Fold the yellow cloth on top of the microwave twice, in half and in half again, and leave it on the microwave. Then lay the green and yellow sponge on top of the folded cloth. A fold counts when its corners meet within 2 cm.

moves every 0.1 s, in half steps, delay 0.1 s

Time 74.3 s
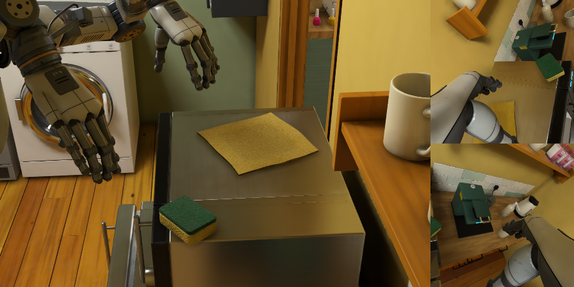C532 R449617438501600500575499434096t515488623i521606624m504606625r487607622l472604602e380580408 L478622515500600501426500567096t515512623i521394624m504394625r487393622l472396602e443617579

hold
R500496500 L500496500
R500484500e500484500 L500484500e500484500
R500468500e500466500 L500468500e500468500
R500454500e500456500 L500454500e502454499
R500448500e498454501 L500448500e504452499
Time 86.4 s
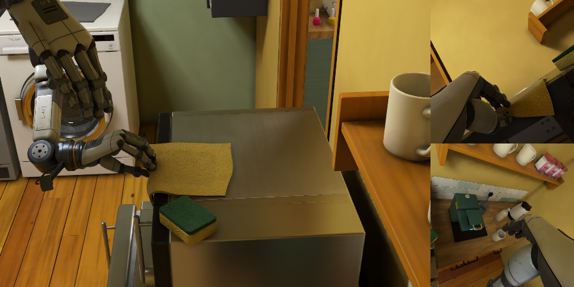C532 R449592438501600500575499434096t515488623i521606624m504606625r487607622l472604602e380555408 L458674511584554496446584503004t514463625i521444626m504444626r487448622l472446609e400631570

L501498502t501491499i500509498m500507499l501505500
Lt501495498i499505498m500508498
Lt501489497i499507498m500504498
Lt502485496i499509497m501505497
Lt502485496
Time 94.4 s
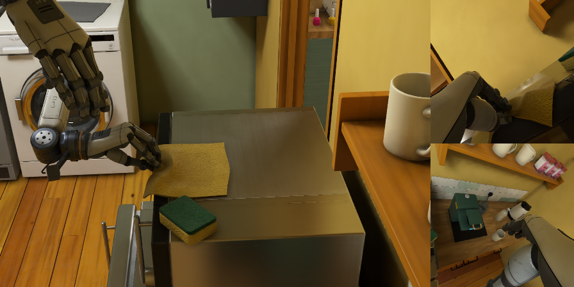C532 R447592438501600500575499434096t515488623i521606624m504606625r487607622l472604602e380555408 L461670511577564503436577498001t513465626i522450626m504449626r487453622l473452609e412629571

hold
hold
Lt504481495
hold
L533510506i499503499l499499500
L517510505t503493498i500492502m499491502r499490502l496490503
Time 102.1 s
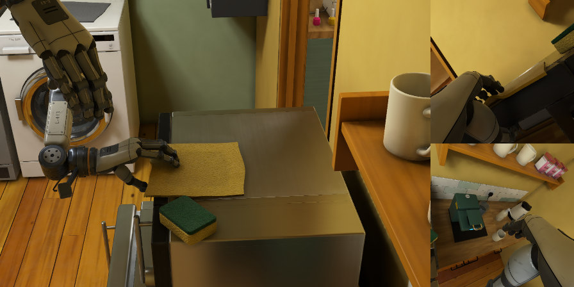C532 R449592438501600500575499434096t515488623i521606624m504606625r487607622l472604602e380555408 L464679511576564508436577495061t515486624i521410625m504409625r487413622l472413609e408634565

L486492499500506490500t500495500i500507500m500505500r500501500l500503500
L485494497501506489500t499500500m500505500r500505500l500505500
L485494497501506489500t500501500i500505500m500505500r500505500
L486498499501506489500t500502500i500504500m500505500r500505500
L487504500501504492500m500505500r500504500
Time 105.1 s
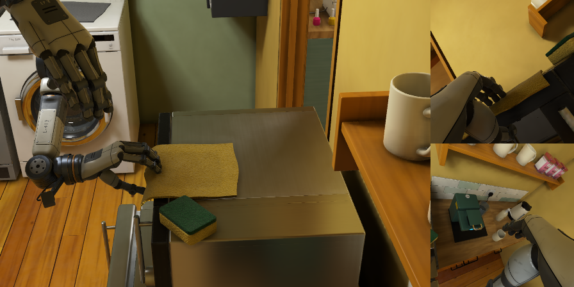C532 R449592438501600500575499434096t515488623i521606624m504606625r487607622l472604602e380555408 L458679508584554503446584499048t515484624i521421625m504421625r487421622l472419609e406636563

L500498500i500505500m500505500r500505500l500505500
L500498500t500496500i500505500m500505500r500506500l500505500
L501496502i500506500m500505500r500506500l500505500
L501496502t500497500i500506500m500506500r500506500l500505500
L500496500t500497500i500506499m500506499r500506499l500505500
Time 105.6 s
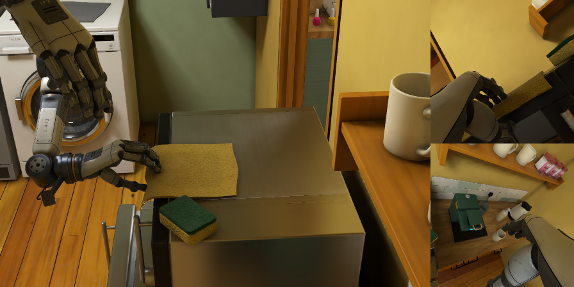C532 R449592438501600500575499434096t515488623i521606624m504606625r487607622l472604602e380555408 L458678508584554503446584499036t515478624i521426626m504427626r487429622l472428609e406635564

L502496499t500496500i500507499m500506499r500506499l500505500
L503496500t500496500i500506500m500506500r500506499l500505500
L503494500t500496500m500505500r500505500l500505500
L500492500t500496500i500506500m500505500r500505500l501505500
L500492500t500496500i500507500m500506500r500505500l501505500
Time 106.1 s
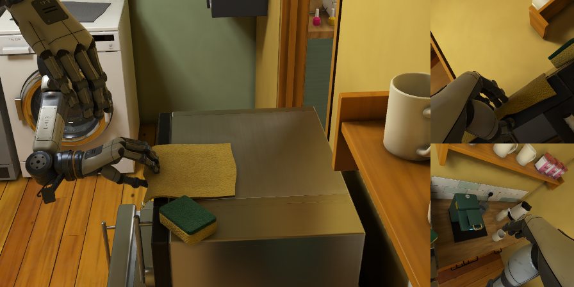C532 R449592438501600500575499434096t515488623i521606624m504606625r487607622l472604602e380555408 L458676508584554503446584499025t515473624i521433626m504433626r487435622l472436609e406635564

L503492500t500496500i500507500m500506500r500506500l500505500
L503492500t500496500i500507499m500506499r500505500l500505500
L501492502t500495500i500508499m500506499r500506500l500505500
L500492500t500495500i500507500m500506500r500506500l500505500
L502492499t500495500i500506500m500505500r500506500l500505500
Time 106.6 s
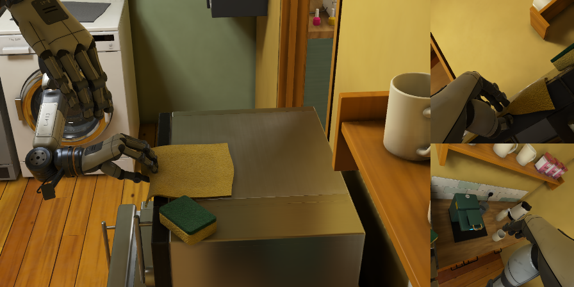C532 R449592438501600500575499434096t515488623i521606624m504606625r487607622l472604602e380555408 L459674508584554503446584499009t515467625i521443626m504443625r487445622l472445609e407634565

L502492499t500494500i500507499m500505500r500506500l500505500
L500494500t500494500i500508498m500505500r500506500l500504500
L500496500t500493499i499508498m500505500
L500496500t500496499m500506499
Lt501490497i499506498m500502498
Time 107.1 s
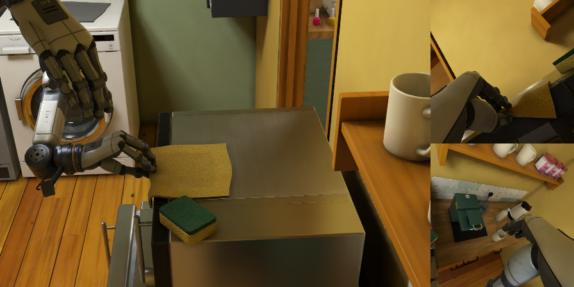C532 R449592438501600500575499434096t515488623i521606624m504606625r487607622l472604602e380555408 L459672508584554503446584499001t515465626i522447626m504449626r487453622l472451609e407633566

Lt501485496i499507497m500503498
hold
hold
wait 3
Lr500499500
Lt501495498i500496501m500493500r500491501l497492502
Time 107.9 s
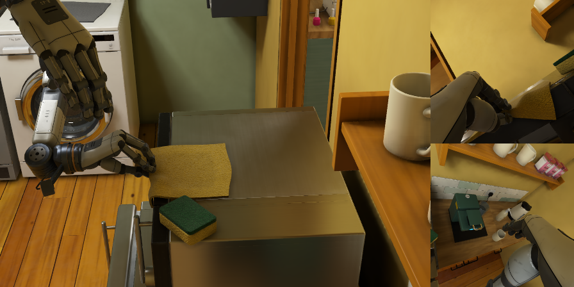C532 R449592438501600500575499434096t515488623i521606624m504606625r487607622l472604602e380555408 L459672508584554503446584499001t514465626i521449626m504450626r487453622l472451609e407633566

Lt501513499i500479502m500479501r499474502l498478503
Lt501525499i500472501m500468501r500462501l500468501
Lt501526499i500473498m501477499r500473499l502475499
Lt500516499m500486499r501488498
Li500492498m500494499r501496498l502493498
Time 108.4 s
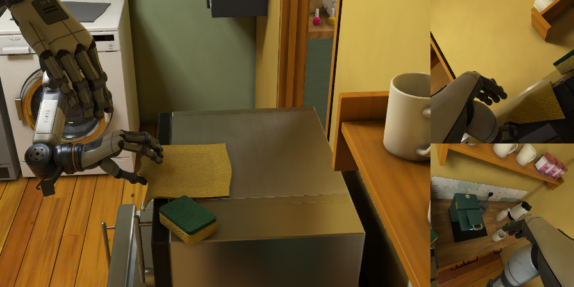C532 R449592438501600500575499434096t515488623i521606624m504606625r487607622l472604602e380555408 L459672508584554503446584499057t515490625i521418626m504418626r487416623l471417611e407633566

Ll501495498
hold
hold
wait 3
L500502500
L498504501
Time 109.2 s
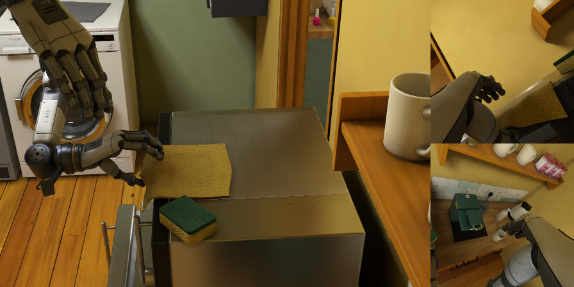C532 R449592438501600500575499434096t515488623i521606624m504606625r487607622l472604602e380555408 L459672508584554503446584499062t515492624i521415625m504415625r488414621l472412609e407633566

L499506498
L497506497500500503500
L498506494
L498506491498498501500
L500506490
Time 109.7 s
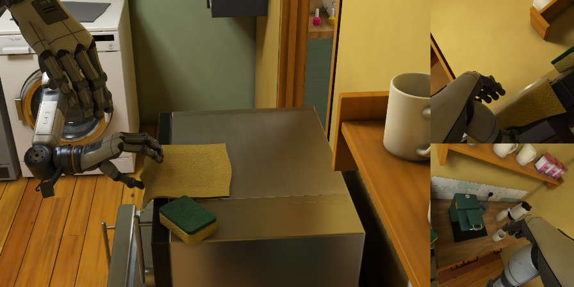C532 R449592438501600500575499434096t515488623i521606624m504606625r487607622l472604602e380555408 L458673508583555503445583499062t515492624i521415625m504415625r488414621l472412609e407634565

L500506490
L500506490
L500506490501500502500
L498506491
L498506491498498501500
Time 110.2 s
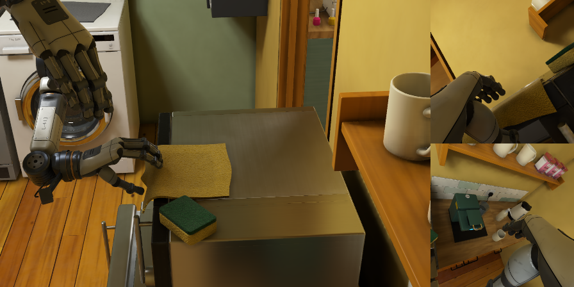C532 R449592438501600500575499434096t515488623i521606624m504606625r487607622l472604602e380555408 L458675505583556503445583498062t515492624i521415625m504415625r488414621l472412609e406636562

L500506490498498501500
L500506490
L498506488
L497506490
L498506491
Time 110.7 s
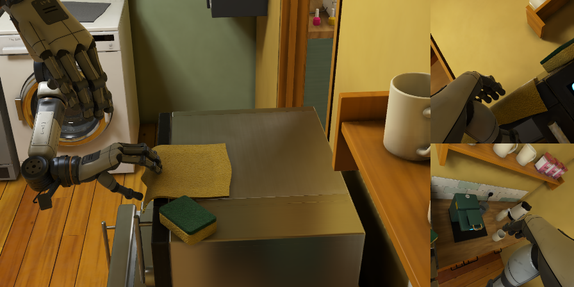C532 R449592438501600500575499434096t515488623i521606624m504606625r487607622l472604602e380555408 L458677502583556504444583497062t515492624i521415625m504415625r488414621l472412609e405638559

L498506491500500503500
L501504494
hold
L500500500
hold
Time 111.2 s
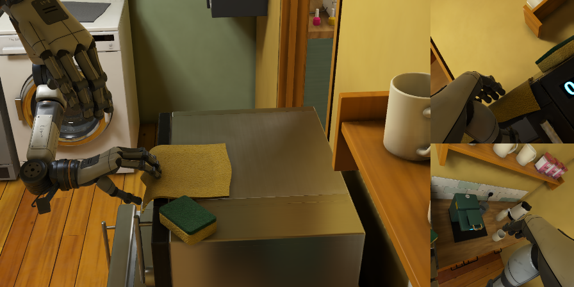C532 R449592438501600500575499434096t515488623i521606624m504606625r487607622l472604602e380555408 L457678500582557504443582497062t515492624i521415625m504415625r488414621l472412609e404638558

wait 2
L500506500
L500512500
L500512500
L500508500
L500506500
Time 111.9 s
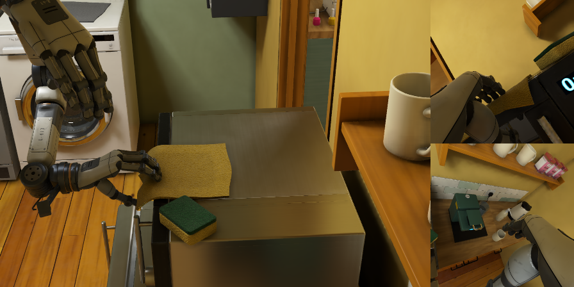C532 R449592438501600500575499434096t515488623i521606624m504606625r487607622l472604602e380555408 L457680500582557504443582497063t515492624i521414625m504414625r488414621l472412609e404639557

hold
Li500501501
L503504500m500502500
L507502499499496506500
L514502499499492508500i499503500m500503500
L520502499500490513500
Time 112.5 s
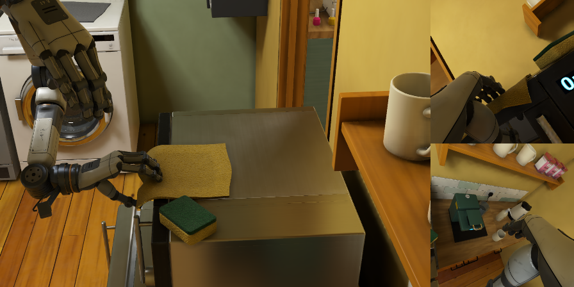C532 R449592438501600500575499434096t515488623i521606624m504606625r487607622l472604602e380555408 L458680500581558505442581496064t515492624i521413626m504413625r488414621l472412609e404639556

L524500498500490516500
L526502500498492517500i500503500m501504500
L526504500497492518500
L523506499498492517500
L523508499499494514500i501503500
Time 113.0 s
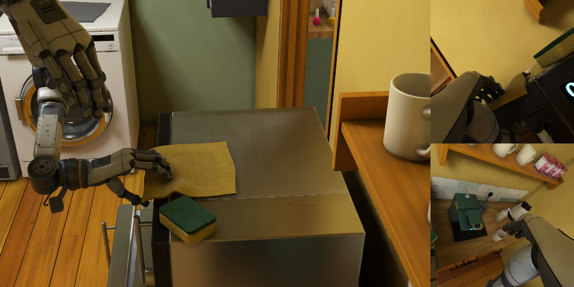C532 R448592438501600500575499434096t515488623i521606624m504606625r487607622l472604602e380555408 L463679500573567511434574490062t515492624i520415625m504415624r488414621l472412609e405640555

L521508501499496511500
L515508503500498510500m500505501
L507508502501498507500
hold
Lm499506500
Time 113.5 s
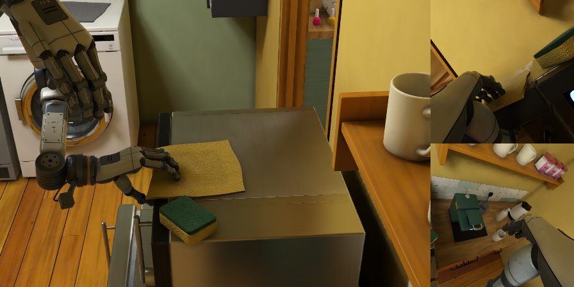C532 R448592438501600500575499434096t515488623i521606624m504606625r487607622l472604602e380555408 L466678500570570513431571487063t515492624i521414625m505413626r488414621l472412609e406640555

hold
L501508502
L495496504m499507500
L491486508500502503500i500504500
L485486523500502497500
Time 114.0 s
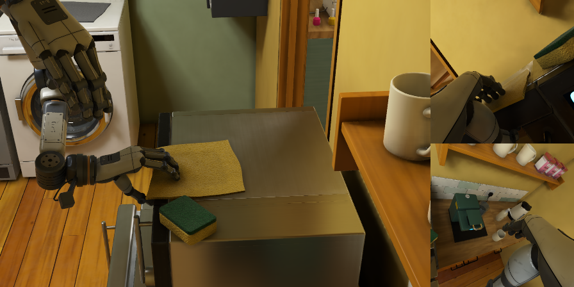C532 R449592438501600500575499434096t515488623i521606624m504606625r487607622l472604602e380555408 L465677500569571513430570487061t515492624i521416625m503416626r488414621l472412609e406639556

L478492536501504489500i500499500
L474498544501504486500i500497500m501497500
L474502547503504485500m501495500
L477504545503504485500
L477508542503504487500
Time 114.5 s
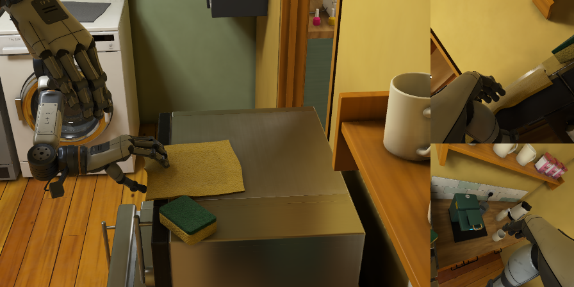C532 R449592438501600500575499434096t515488623i521606624m504606625r487607622l472604602e380555408 L459676510577563511437577491061t515492624i521415625m504416625r488414621l472412609e403634565

L483514530501502492500
L493520513501500494500
L498516504
hold
hold
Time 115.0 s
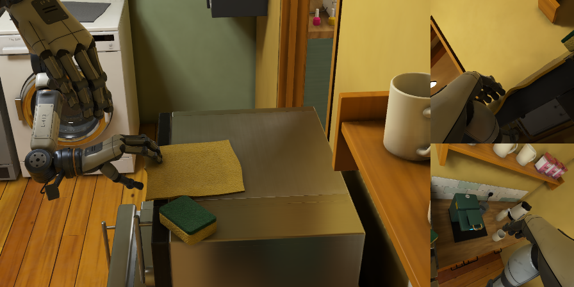C532 R449592438501600500575499434096t515488623i521606624m504606625r487607622l472604602e380555408 L457679516581558511442581492062t515492624i521415625m504415625r488414621l472412609e402634565

L500500500
hold
L500506500
L500512500
L500510500
L500508500
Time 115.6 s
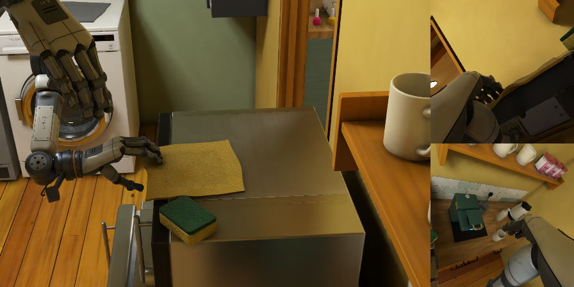C532 R449592438501600500575499434096t515488623i521606624m504606625r487607622l472604602e380555408 L457680516581558511443582492064t515492624i521413625m504413625r488414621l472412609e402634565

hold
L503504500i499503500m500503500
L507504502501502502500i499504501
L513506503502504499500
L515506503m500503500
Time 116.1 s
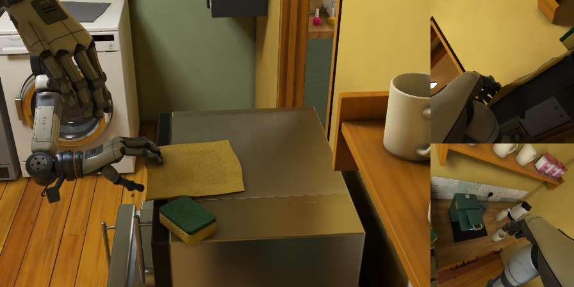C532 R448592438501600500575499434096t515488623i521606624m504606625r487607622l472604602e380555408 L457680516582557510444582493064t515492624i520413626m504413625r488414621l472412609e402634565

L518504503501504502500i500504500
L518504503500506503500i500505500m500504500
L515506503
L511506504500502503500i501503500
Li501503500m500502501
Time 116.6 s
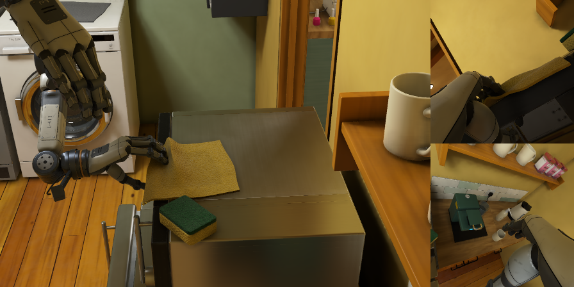C532 R448592438501600500575499434096t515488623i521606624m504606625r487607622l472604602e380555408 L460680516583556507444583495061t515492624i520415625m504416625r488414621l472412609e405634566

L507508502
Lm500501501
L506504501t500495500i500507500m500506500r500505500l500506500
L504492499i500506500m500505500
L502480496t500495500m500505500r500505500l500505500
L497478484501500502500t500499500i500501500m500501500r500506500l500505500
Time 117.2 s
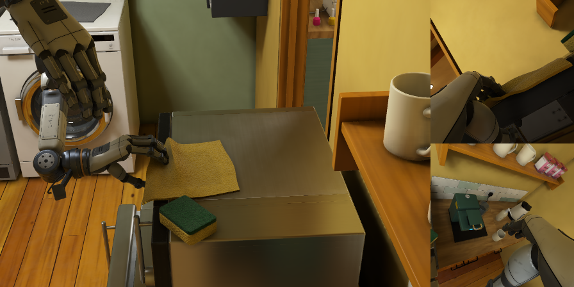C532 R449592438501600500575499434096t515488623i521606624m504606625r487607622l472604602e380555408 L461679516582556507444583495055t515489624i521419625m504419625r488418621l472417609e405633566

L495484468500500497500t500492500i500504500m500502500r500507500l500505500
L491492458t500498500i500501500m500501500r500501500l500499500
L494498458502498496500t500493500i500504500m500503500r500504500l500503500
L496506467t500502500i500499500m500501500r500497500l500497500
L497510477500500497500t500502500m500499500
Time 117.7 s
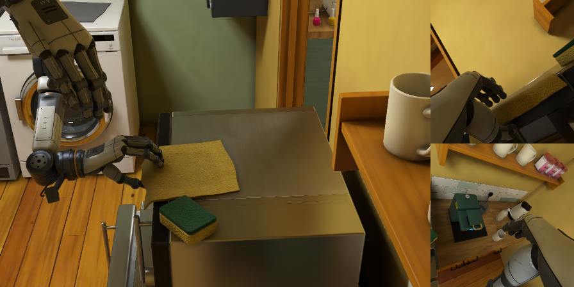C532 R449592438501600500575499434096t515488623i521606624m504606625r487607622l472604602e380555408 L459676507583555508446584495043t515482624i521424625m504423625r488425622l472422609e403637560

L498508488m500499500
hold
hold
hold
hold
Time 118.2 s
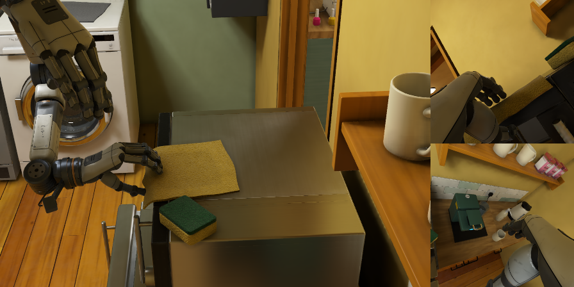C532 R449592438501600500575499434096t515488623i521606624m504606625r487607622l472604602e380555408 L459677505584554508446584495048t515485624i521422625m504422625r488421621l472419609e403638559

hold
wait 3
L496488511500498503500
L492478522498498507500
L492480538499494514500
L493490545497492518500
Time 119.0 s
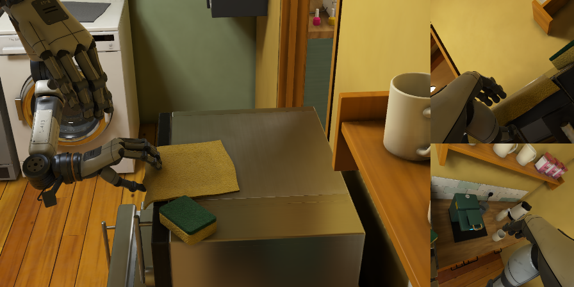C532 R449592438501600500575499434096t515488623i521606624m504606625r487607622l472604602e380555408 L458674508582557509443582494048t515485624i521422625m504422625r488421621l472419609e402635564

L495504535497492515500
L496516521498494510500
L499512508
hold
hold
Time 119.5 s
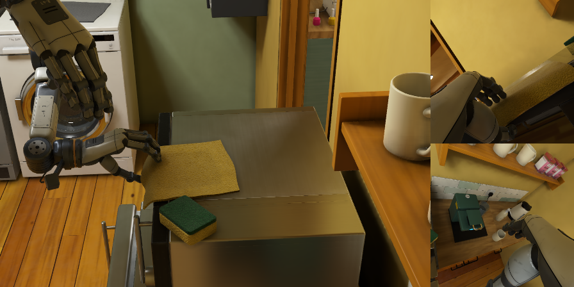C532 R449592438501600500575499434096t515488623i521606624m504606625r487607622l472604602e380555408 L457676515575565511436576489048t515485624i521422625m504422625r488421621l472419609e402632567

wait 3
L500502500
L500510500
L500514500
L500510500
L500506500
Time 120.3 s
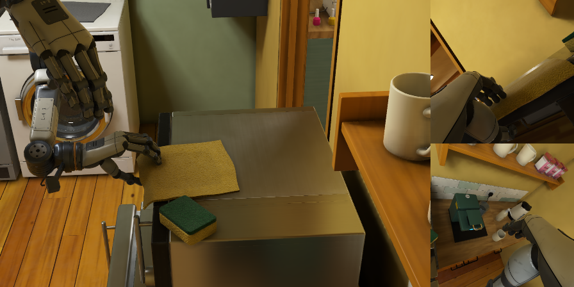C532 R449592438501600500575499434096t515488623i521606624m504606625r487607622l472604602e380555408 L457678515575565512436576489048t515485624i521422625m504421625r488421621l472419609e401633567

L500506500
L503504500501502502500
L507504502501504502500
L514504504501508502500i500502500
L517504505501510502500m500502500
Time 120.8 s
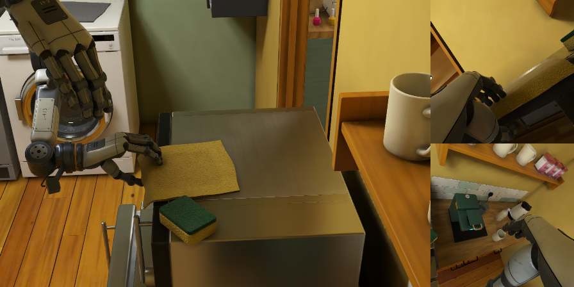C532 R449592438501600500575499434096t515488623i521606624m504606625r487607622l472604602e380555408 L457678515576565510436576491049t515485624i521420625m504420625r488421622l472419609e402633567

L517504505500510500500
L518504506500510500500
L517504505501510502500i500503500m500502500
L513504503500508503500m500503500
L508506504
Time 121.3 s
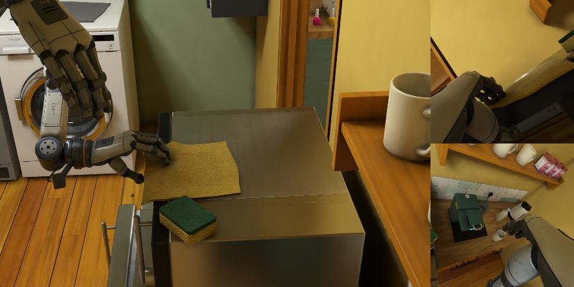C532 R449592438501600500575499434096t515488623i521606624m504606625r487607622l472604602e380555408 L461678516577564503436577498048t515485624i521422625m504421625r488421622l472419609e406630571

L507506502
hold
hold
hold
L504496502
L504484502
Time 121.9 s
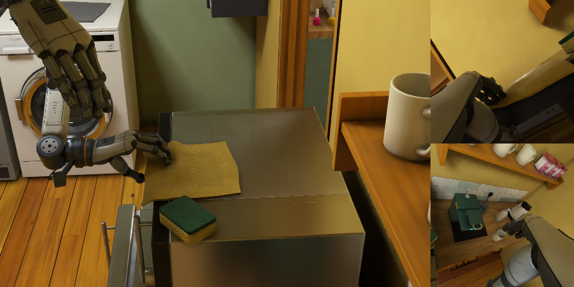C532 R448592438501600500575499434096t515488623i521606624m504606625r487607622l472604602e380555408 L462678516577564503436577498047t515485624i521423625m504422625r488421622l472419609e407629571

L504476502
L500476497i500499500m500499500
L497486484501498494500m500498500
L497498471501496489500
L498506463501494486500i500499500
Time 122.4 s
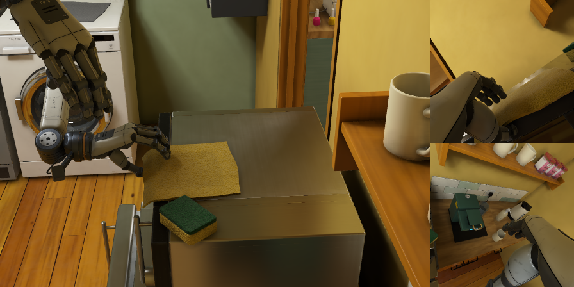C532 R449592438501600500575499434096t515488623i521606624m504606625r487607622l472604602e380555408 L462673513579562504438579497047t515485624i521423625m504422625r488421622l472419609e406630570

L498506460501494486500
L498504463501494489500
L499504470500496490500
L497502484
hold
